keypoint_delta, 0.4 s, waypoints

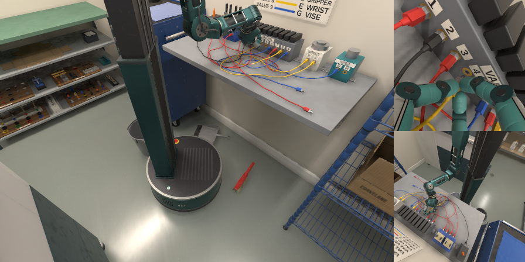R 308 454 1081, 60 65 47, 79 -38 -48, 4, tips 0 -10 149, 8 5 153, -11 6 150. Base. Camera 1391, -2 72 69, 100 3 0

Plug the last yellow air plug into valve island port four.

R514499514495505500506499492t500520486i501500500m529483475 B500500500
